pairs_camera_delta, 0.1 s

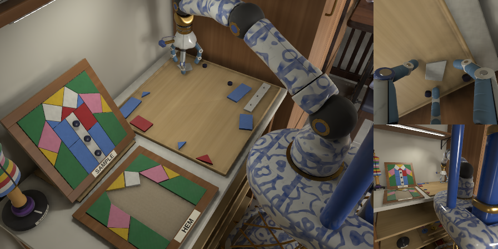R -6 -244 1340, 1 68 73, 14 -73 67, 80, tips 0 -48 146, 42 24 146, -41 24 147. Base. Camera 845, -1 -68 -73

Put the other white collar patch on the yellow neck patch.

position x=+0 y=+5 z=+6 rotation rx=+0.0 ry=+0.0 rz=+0.1 grip=-21 thumb thumb_x=+0 thumb_y=+12 thumb_z=+0 index index_x=-10 index_y=-6 index_z=+0 middle middle_x=+10 middle_y=-6 middle_z=+0 | base forward=+0 left=+0 turn_left=+0.0
